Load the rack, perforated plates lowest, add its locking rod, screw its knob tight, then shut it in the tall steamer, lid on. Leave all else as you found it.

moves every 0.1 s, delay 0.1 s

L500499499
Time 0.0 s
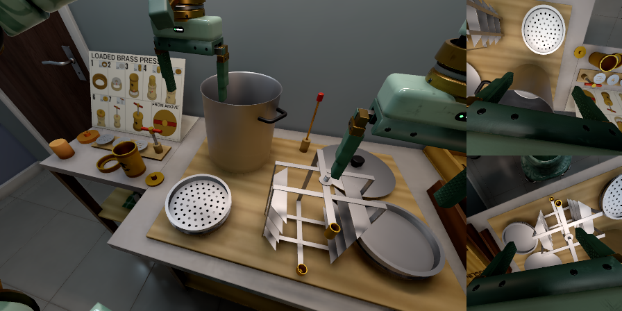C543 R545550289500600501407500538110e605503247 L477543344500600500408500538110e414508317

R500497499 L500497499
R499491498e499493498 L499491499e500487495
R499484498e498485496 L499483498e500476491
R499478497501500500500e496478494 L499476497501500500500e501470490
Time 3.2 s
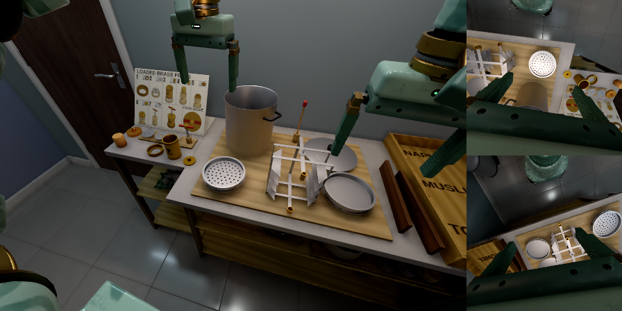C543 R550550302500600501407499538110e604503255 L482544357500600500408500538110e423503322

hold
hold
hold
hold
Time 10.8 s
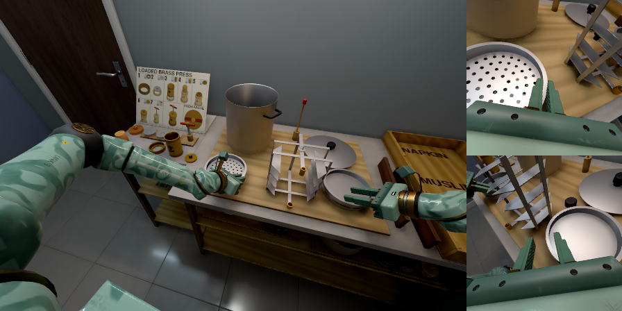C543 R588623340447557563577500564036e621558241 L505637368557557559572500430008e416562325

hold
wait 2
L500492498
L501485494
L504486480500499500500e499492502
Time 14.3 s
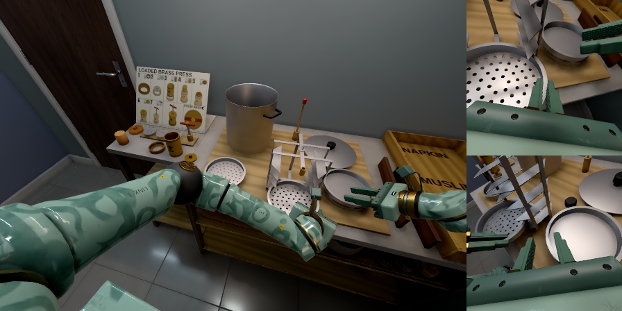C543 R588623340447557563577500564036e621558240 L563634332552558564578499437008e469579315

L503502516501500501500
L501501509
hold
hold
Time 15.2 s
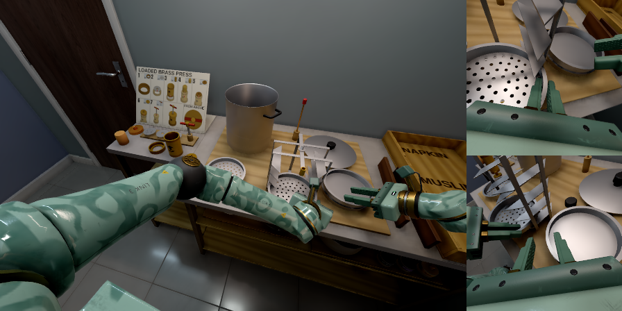C543 R588623340447557563577500564036e621558240 L565635341551557564578500437024e471577316

L495494494
L490490488500500500508
L486487483501499499500
L483486480502497499500
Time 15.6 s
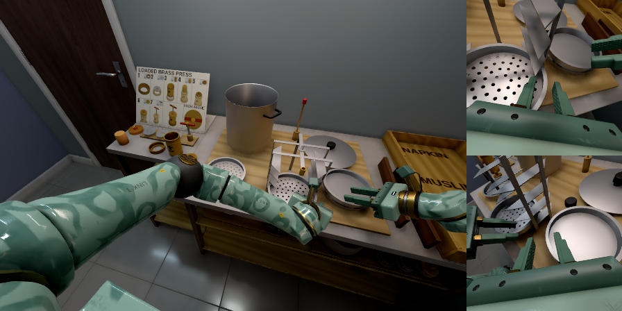C543 R588623340447557563577500564036e621558240 L563633338551557564578500437032e468576317

L482491480505493497500
L483498482509489495500
L482501483510487494500
L482500483510487494500
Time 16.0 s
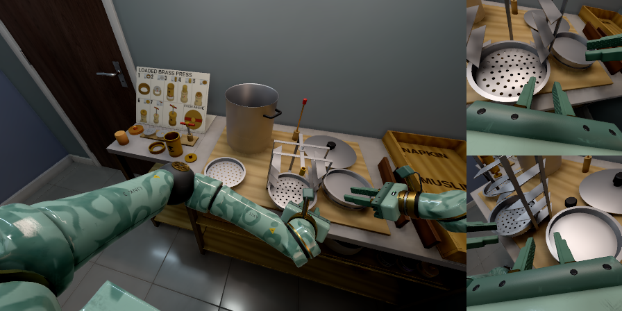C543 R588623340447557563577500564036e621558240 L555629330547550573584501445032e464583315

L482501483511487494500
L482503485511487494500e502526475
L483507492511487495500
L484511500511488497500
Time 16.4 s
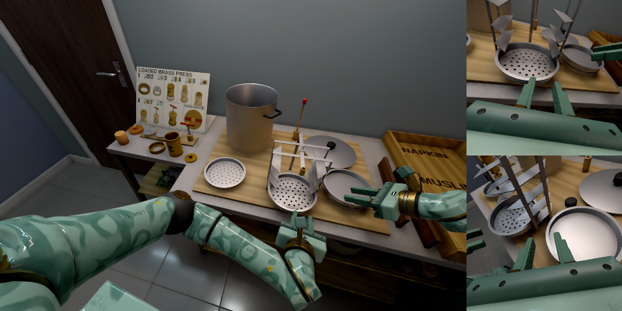C543 R588623340447557563577500564036e621558240 L548630324536534587593500462032e464595305

L488511503508491498500
L492508502505494498500
L496504501503496499500
hold
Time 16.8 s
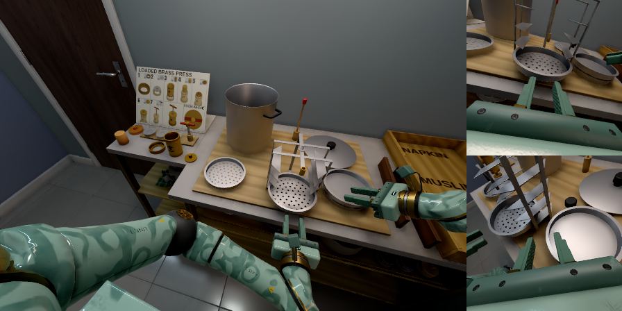C543 R588623340447557563577500564036e621558240 L542634324524522595597500475032e465601297

hold
hold
L501499507
L503498516
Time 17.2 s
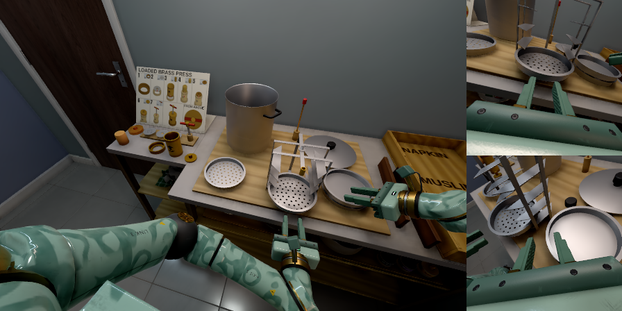C543 R588623340447557563577500564036e621558240 L542635324523521595597500477032e466602296

L504499522
L505500523
L506499524
L505499524
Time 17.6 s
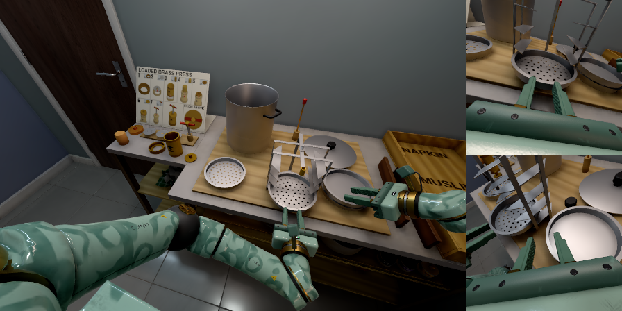C543 R588623340447557563577500564036e621558240 L544634333522521595597500477032e467598300

L504500522
L504500519e505489509
L503499510e504492506
hold
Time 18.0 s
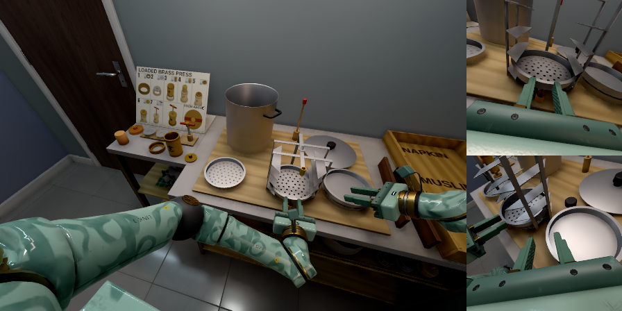C543 R588623340447557563577500564036e621558240 L546634342523520595597500477032e469594304

hold
L499500500
L499500499
L497500490
L493499479500501500504
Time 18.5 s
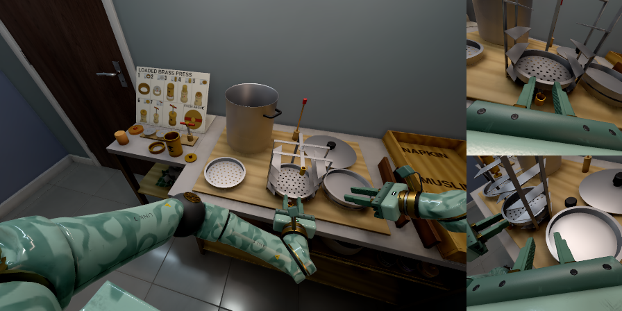C543 R588623340447557563577500564036e621558240 L546634343522521595597500477032e470593304

L484498471498503501500
L475497472496506502500
R499499500 L466496495494509503500
L462495521492512505500e450469540
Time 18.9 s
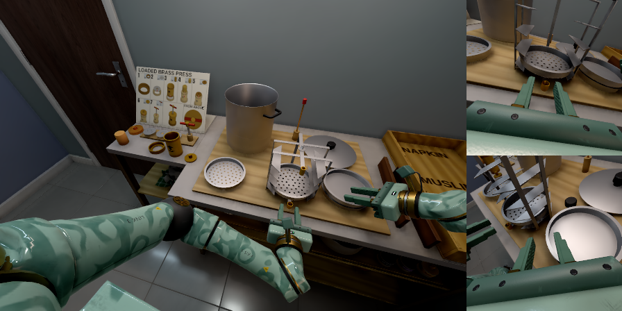C543 R588623340447557563577500564036e621558240 L540634332527524593596501472036e461597305

L461495533491514506500e448453544
L460495535490514505500e448447538
L460494535490514505500
L460494534490514506500
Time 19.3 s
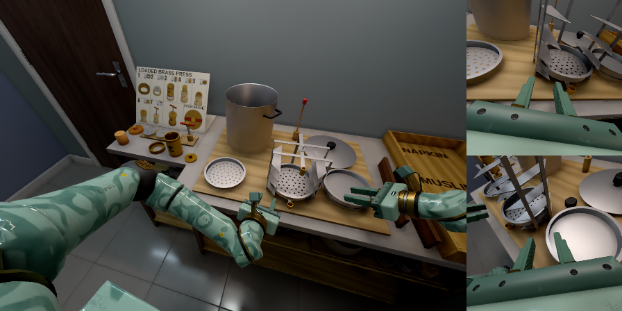C543 R588623340447557563577500564036e621558240 L523632344542538582588503453036e439580321

L460494533491514506500
L461494532491514505500
L469495524492511504500
L479496516494507503500
